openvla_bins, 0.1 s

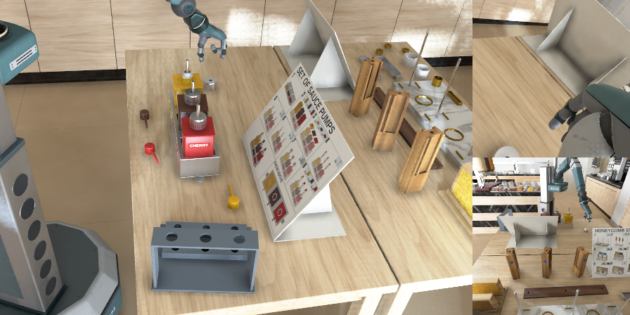R -82 -342 1638, -10 72 68, 91 -20 35, 39, tips 15 10 125, 15 84 125, 6 44 74. Base. Camera 1723, 7 -77 -64

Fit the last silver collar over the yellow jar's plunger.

127 139 140 128 128 128 103 128 128 128 128 128 128 128 128 128 128 128 128
